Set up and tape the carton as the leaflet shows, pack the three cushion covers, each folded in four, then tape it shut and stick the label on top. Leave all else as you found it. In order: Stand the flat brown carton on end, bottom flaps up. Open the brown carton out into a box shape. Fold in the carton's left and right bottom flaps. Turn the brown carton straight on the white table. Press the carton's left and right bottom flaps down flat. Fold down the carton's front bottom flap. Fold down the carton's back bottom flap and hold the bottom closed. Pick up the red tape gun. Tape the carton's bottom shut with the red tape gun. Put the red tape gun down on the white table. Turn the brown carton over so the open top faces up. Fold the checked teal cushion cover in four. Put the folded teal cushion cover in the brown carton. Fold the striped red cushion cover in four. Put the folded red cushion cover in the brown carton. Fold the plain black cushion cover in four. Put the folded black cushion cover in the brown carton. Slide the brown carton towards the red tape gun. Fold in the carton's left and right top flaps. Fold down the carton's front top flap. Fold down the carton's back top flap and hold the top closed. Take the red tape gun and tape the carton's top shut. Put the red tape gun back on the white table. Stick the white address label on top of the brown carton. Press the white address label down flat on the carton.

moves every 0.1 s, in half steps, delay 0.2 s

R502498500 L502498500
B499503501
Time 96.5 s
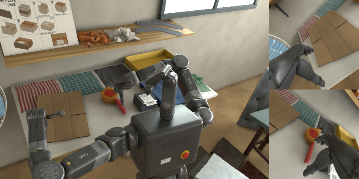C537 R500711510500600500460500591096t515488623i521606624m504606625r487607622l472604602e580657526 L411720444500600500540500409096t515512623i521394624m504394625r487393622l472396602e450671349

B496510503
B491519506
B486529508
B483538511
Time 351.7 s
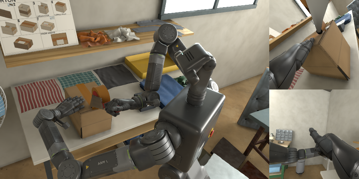C537 R493669417449554433426433502000t568593580i522542574m505540571r488542572l470555583e547606502 L441717470520589542462546420030t556396575i527357597m504347603r482355598l460377585e465694371

R502522500486500492500e478550526 Lt500499500r500498497
R502520500i501501494e480552526 Lt501500500i500498498m500500499r500499499
R502522500484498493500e479556528 Lt500500501m501500498r500499499
R502524500e479558530 Lt500500501m501501499
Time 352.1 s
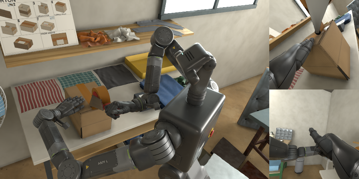C537 R493673417448555435427432501000t568593580i521541575m505540571r488542572l470554583e545610503 L441717470520589542462546420030t555396574i527355596m504347602r482355598l460377585e465694371

R502522500482500491500e481556528 Lt500500501i500501501m501499497r500498498
R502518500i500501494e484550525 Lt501501501m501498496
R500510502 Lt502501501i499502502m501499496
Lt501501501m501497494
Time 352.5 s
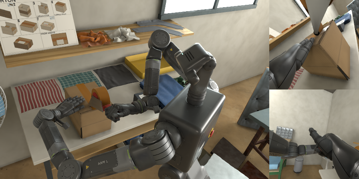C537 R494676417447556436428431498000t568593580i522540575m505539571r488542572l470554583e542616505 L442717470520589542462546420031t556396574i527355595m504346602r482354596l460377585e465694371

Lt501501501m500498496
R500504502 Li500501501m500501502
R500496502e497534527
R500486502475500488500e501536536 Lt500501501i500501502m500503504
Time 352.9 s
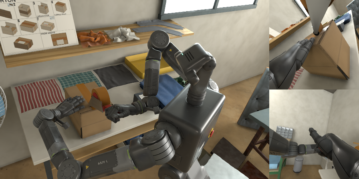C537 R494677417447556437428430498000t568593580i521540575m505539571r488542572l470554583e542616505 L442717470520589541462546419032t557396574i527356596m505344597r482354596l460377585e465694371

R502478502475500488500e505532538
R502476502477500488500e508526535 Lt498500501
R502476502480500489500 Lm499501502
R502476502482500491500i501501494
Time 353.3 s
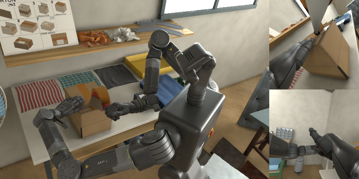C537 R493673417448555434427432501000t568593580i521540575m505539571r488542572l470554583e545617510 L441717470520589541462546419031t556396574i527356596m505346601r482354596l460377585e465694371

R500474502482500491500l500499498e511490506 Lt499500501
R499474504e515472491
R499474506487500494500i500501494e517460483
R499472506489500494500l500499498e521458480 Li500501501
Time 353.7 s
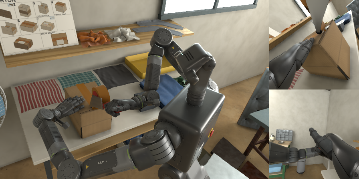C537 R493667417450553431424435505000t568593580i522540574m505539571r488542572l470554583e548612510 L441717470520589541462546420031t556396574i527356596m504346601r482354596l460377585e465694371

R499472506489500494500e521462484 Lm500501501
R499474506491500496500e522468488 Li500501500
R497472509493500497500e523474492 Li500500499
R497474509493500497500e522478496 Li500502501m500502502
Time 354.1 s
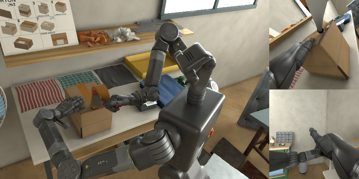C537 R492662418452550428422438508000t567594580i521540573m505539571r488541572l470553583e553604506 L441717470520589541462546420030t556396574i527356596m504346601r482354596l460377585e465694371

R499482506m500502494e514486498
Re506494497 Li500502502
R502496502
Rl500499498
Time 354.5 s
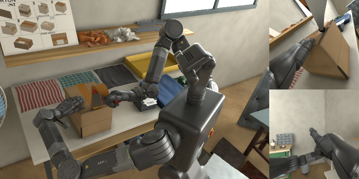C537 R492658419453548426421439511000t567594580i522540573m505539570r489541572l470553583e556601506 L441717470520589541462546420030t556396574i527357596m504346601r482354596l460377585e465694371

hold
Lm500502503
R502496500504500501500
Rl501499498
hold
Lm500503503
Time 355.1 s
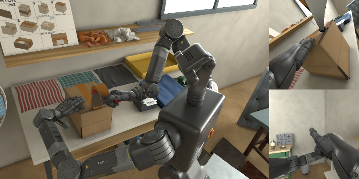C537 R492658419453548426421439511000t567594580i522540573m505539570r489541572l470553583e556601506 L441717470520589541462546420030t556396574i527357596m504346602r482354596l460377585e465694371

R505498503l500499498
Li500501502m500503502
R502498502 Lm500502502
R500498502502500500500 L500504502i500502503 B499501499
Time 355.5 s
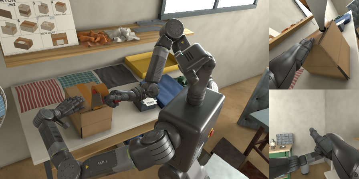C537 R492658419453548426421439510000t567594580i522540573m505539570r489541571l471553583e556601506 L441717470520589541462546420030t556396574i527357596m504346602r482354596l460377585e465694371

R497498505 L496504503i500501502m500503503 B497502498
R496498509 L492504503498498500500m500502502 B494503496
R494498511502498502500 L489504506 B491503494
R494496511502496502500 L489502506496496503500i499502502m499503503 B490504493
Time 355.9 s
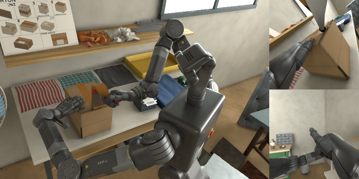C537 R491658419453549426421439511000t567594580i522540573m505539570r489541571l471553583e557601506 L441717470520589541462546420030t556396574i527356597m505347602r482354596l460377585e465694371

R492496514502496500500l500499498 L487502508496496503500i499502503 B488506493
R489496516 L483504509498496502500i500502502m500503504 B487506492
R486498515502496502500 L481504508498496500500i500501501m500504504 B487506491
R491498516502496502500 L483504507496496501500t500501501i500502501m500503503 B487506491
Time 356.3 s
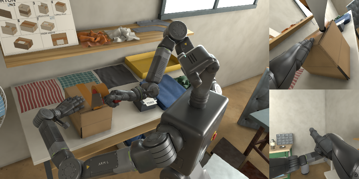C537 R492658419453549426421439510000t567594580i522540572m505539570r489541571l471553583e561603505 L441717470520589541462546420029t555396575i526356597m504347602r482354596l460377585e466693372

R489498518 L483504509496496503500i501500500m500502502e496488513 B487507491
R491498516502498500500 L483504507498496502500i501501501m501503504e496488511 B487506492
R492496512502496500500 L487504506t500500501 B489505493
R494496511 L491504506498498502500t502500500m501503503 B491504494
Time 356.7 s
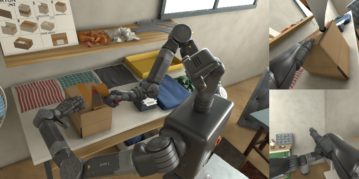C537 R492658419452549427421439511000t567594580i522540572m505539570r489541571l471552583e569606503 L442717470520589541462546420030t554396575i527356596m504347602r482354596l460377585e467691372

R496496511502498502500 L493504505m501502503 B493504495
R497498507 L494504503 B495502497
R499498504 Lt502501500
Rl500499498 Lm502502502
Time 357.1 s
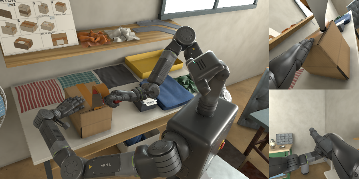C537 R492658419453549427421439511000t567594580i522540572m505539570r489541571l471552583e572607503 L442717470520589542462546420029t555396575i527357597m504347602r482354596l460377585e468690373

hold
hold
L504504499
hold
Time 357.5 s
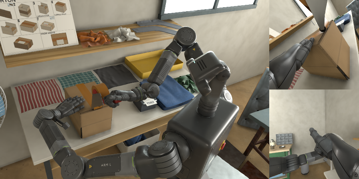C537 R492658419452549427421439511000t567594580i522540572m505539570r489541571l471552583e572608503 L442717470520589542462546420030t556396574i527357597m504346602r482354596l460377585e468690373

Li499501501
hold
Lt500501501
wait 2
R505498495 L502498500500500500500t502501501
R506500489500502500500 Lt503501501
R507500484 Lm501502501
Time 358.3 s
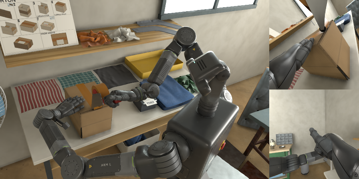C537 R492658419452549427421439511000t567594580i522540572m505539570r489541571l471552583e572608503 L442717470520589542462546420030t555396574i527357596m504346602r482354596l460377585e468690373

R510502486500502502500 Lt499500500m500502501
R510506488 Lt499500500i500499500
R509508492502500502500 Lt499500500
R509506492r500501496 Lt499500500
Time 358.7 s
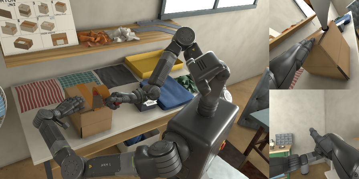C537 R493659416451548427422439512000t567594580i522541572m505539570r489540571l471552583e570607500 L442717470520588542462547420030t556397575i526357597m505348602r482354596l460377585e468690373

R511506492 Li500499499m499501501
R511508492507500503500 Lt501500500
R507508495r500501496
R505508495509500504500m500502494
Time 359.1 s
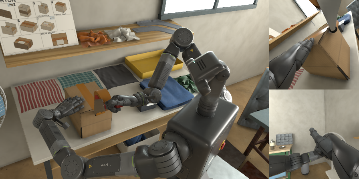C537 R494661414451548427422439512000t567594580i522541572m505539569r489540571l471552583e568608499 L441717470520589542462546420030t555396574i527356596m505347602r482354596l460377585e468690373

R507510495 Lt499500500
R506512497507500503500 Lt498500500m499501502
R504512499507500503500
R504512499r500501496 Lt498500501m499502503
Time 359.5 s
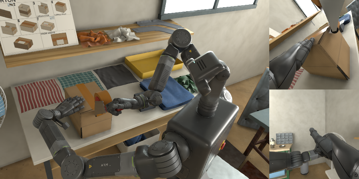C537 R495664413451549428423437511000t567594580i522541572m505539569r489539571l471552583e566609498 L441717470520589542462546420030t556396574i527355596m505347602r482354596l460377585e468690373

R504510499507500503500e492514503 Lt500500501
R504506501507500503500e497512507
Re500502500 Lt499500500
R504496501 Lt499500500
